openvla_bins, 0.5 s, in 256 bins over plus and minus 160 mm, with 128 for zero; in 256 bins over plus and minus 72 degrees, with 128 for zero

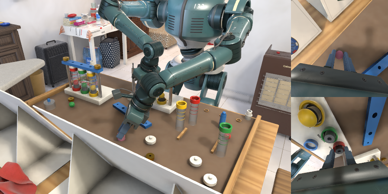R -18 -30 1011, -23 70 67, -75 31 -58, 31. L -82 119 791, -50 75 44, 7 -47 88, 25. Base. Camera 526, 0 -88 -48

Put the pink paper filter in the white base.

116 108 104 126 133 128 72 128 128 128 128 128 128 43 128 128 128
